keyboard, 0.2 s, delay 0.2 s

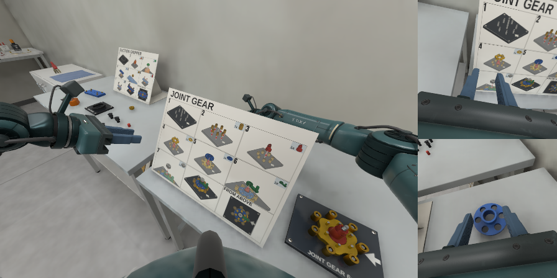R 90 394 575, -64 58 50, 61 -1 79, 56. L -206 252 317, 55 57 61, 74 0 -67, 32. Base. Camera 1296, 0 64 77, 100 0 0

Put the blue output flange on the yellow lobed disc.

-
